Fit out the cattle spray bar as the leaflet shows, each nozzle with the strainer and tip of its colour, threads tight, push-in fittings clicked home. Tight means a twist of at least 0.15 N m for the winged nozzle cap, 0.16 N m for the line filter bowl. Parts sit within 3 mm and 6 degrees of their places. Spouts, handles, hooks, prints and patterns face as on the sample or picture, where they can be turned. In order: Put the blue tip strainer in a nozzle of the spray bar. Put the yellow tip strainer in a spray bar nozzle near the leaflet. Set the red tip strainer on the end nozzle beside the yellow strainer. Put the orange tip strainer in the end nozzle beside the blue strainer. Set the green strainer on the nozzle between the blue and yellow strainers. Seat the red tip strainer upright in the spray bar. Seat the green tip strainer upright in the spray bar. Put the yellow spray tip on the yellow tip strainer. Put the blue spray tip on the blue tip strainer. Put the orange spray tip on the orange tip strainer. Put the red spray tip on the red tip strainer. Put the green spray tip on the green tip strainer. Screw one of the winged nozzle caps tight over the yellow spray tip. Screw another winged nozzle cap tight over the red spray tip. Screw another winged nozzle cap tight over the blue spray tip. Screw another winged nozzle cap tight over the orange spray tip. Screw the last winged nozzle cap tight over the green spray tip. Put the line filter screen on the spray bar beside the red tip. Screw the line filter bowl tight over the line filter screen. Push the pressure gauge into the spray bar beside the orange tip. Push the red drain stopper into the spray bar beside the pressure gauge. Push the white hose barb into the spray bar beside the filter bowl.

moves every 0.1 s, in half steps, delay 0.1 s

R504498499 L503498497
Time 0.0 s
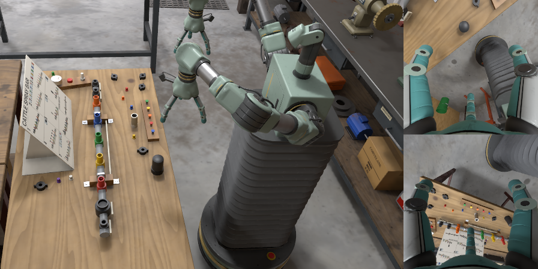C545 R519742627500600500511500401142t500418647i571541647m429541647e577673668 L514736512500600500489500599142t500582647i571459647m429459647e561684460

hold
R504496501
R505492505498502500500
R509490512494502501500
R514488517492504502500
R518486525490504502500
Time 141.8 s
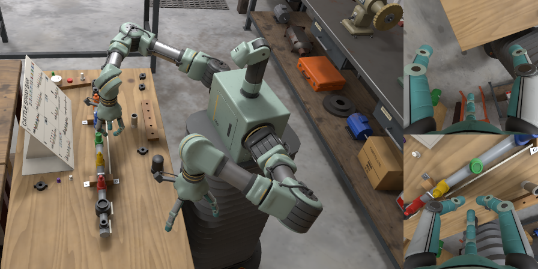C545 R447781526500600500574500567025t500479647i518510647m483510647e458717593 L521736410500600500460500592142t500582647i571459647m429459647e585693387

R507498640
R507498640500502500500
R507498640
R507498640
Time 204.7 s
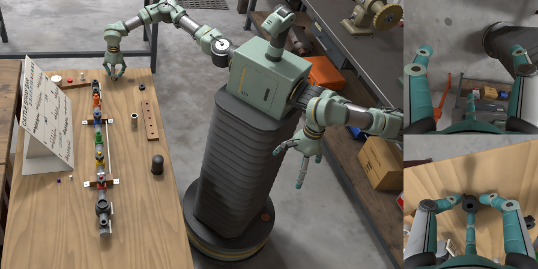C545 R429815655500600499589499454039t500472646i523513646m477514646e491729676 L609736459500600500420500561142t500582647i571459647m429459647e677693471

Rt500503500i498499500m502499500
Rt500505500i495498500m505497500
Rt500505500i495497500
Rt500505500i496497500m504498500
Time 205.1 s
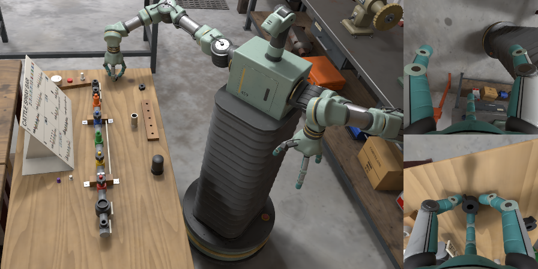C545 R429815655500600500589500453034t500475647i522513647m478512647e491729676 L610736459500600500420500561142t500582647i571459647m429459647e677693471

Rt500501499i499499499m501499499
Rt500505498i494497497m506496497
Rt500509496i488494494m511493494
Rt500512495i486492493m514492493
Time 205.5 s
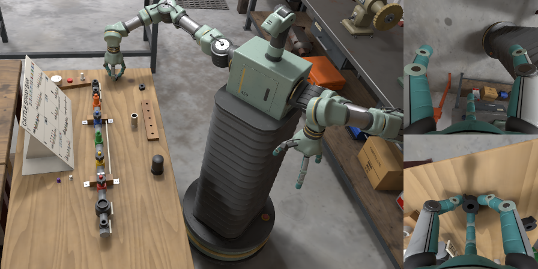C545 R429815655500600500589500453030t500477647i520511647m480512647e491729676 L609736459500600500420500561142t500582647i571459647m429459647e677693471

R502494500
R502482500500496500500m513492494
R502464500500490500500t500510496
R503440495500478500500
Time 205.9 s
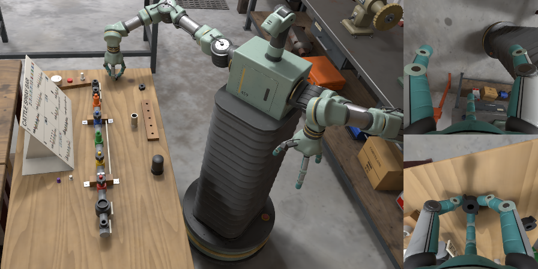C545 R429814655500600500589500454028t500478646i519511646m481511646e491729676 L609736459500600500420500561142t500582647i571459647m429459647e677693471

R502420489500468500500
R501410475500460500500
R498410464500456500500
R495416450500456500500
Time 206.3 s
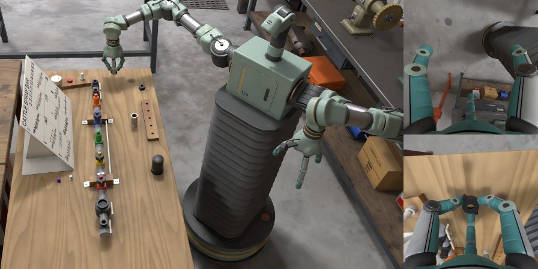C545 R429803653500600500595500469028t500478646i519511646m481511646e493725677 L609736459500600500420500561142t500582647i571459647m429459647e677693471

R495424440500456500500e482500484
R494434428500456500500e474508477
R492444420500456500500e469510470
R491456414500456500500
